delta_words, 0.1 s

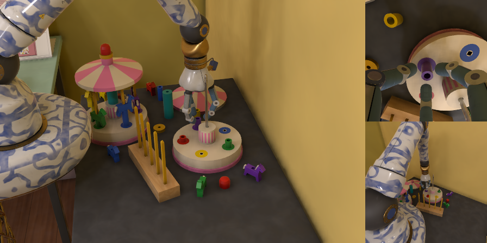R 11 681 1073, 0 100 -4, 45 -4 -89, 30, tips 0 -23 147, 20 11 147, -20 12 146. Base. Camera 759, -2 55 84, 100 4 0

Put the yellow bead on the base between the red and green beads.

R left 1 up 15 away 15 tipaway 0 open 3t500498500i502501500m500500500
